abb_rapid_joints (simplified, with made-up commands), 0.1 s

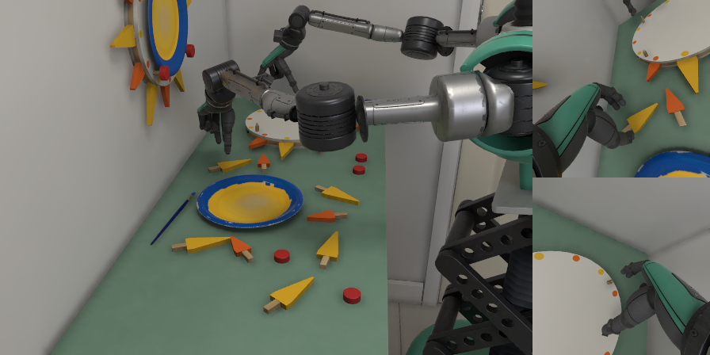R joints 87 25 -57 44 54 -75 16, 723 -260 81, -20 0 -98, 98 -4 -20, 96, tips 16 -12 123, 23 106 124, 7 106 125, -10 40 66, -21 39 60. L joints 95 30 -86 62 95 -54 -18, 683 107 69, -1 1 -100, -69 73 1, 50, tips 15 -14 125, 24 -80 126, 6 -80 125, -10 -40 66, -22 -39 60. Torso joints 190. Base. Camera 18 1131 603, 42 -78 -46, -89 -46 -3
T_ROB_R: MoveAbsJ [87.5,24.7,-56.5,44.2,54.0,-75.1,16.0], v10, fine, tool0;
T_ROB_R: g_MoveTo 96.0;
T_ROB_R: Set_thumb [15.6,-12.3,122.8];
T_ROB_R: Set_index [23.4,105.7,123.8];
T_ROB_R: Set_middle [6.6,106.5,125.0];
T_ROB_R: Set_ring [-9.8,40.1,66.2];
T_ROB_R: Set_little [-21.0,38.8,59.6];
T_ROB_L: MoveAbsJ [94.7,30.1,-85.5,62.5,95.3,-53.5,-18.0], v10, fine, tool0;
T_ROB_L: g_MoveTo 50.4;
T_ROB_L: Set_thumb [14.9,-14.3,124.6];
T_ROB_L: Set_index [23.9,-79.9,125.7];
T_ROB_L: Set_middle [6.3,-79.5,125.5];
T_ROB_L: Set_ring [-9.7,-40.3,65.7];
T_ROB_L: Set_little [-21.7,-39.0,59.6];
Set_torso [190.5];
Set_base [0.0,0.0,0.0];

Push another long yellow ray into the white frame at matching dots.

T_ROB_R: MoveAbsJ [87.4,24.6,-56.6,43.8,54.0,-74.9,15.9], v20, fine, tool0;
T_ROB_R: Set_thumb [15.5,-12.7,123.5];
T_ROB_R: Set_index [24.2,105.0,124.3];
T_ROB_R: Set_middle [6.6,105.8,125.0];
T_ROB_R: Set_ring [-9.9,40.2,65.4];
T_ROB_R: Set_little [-21.1,39.3,59.2];
T_ROB_L: MoveAbsJ [93.6,29.7,-87.5,61.2,96.5,-51.1,-19.5], v80, fine, tool0;
T_ROB_L: g_MoveTo 50.8;
T_ROB_L: Set_thumb [15.0,-14.0,124.6];
T_ROB_L: Set_index [23.9,-80.1,125.8];
T_ROB_L: Set_middle [6.3,-79.6,125.5];
T_ROB_L: Set_little [-21.5,-39.3,59.2];
Set_base [0.0,0.1,0.0];
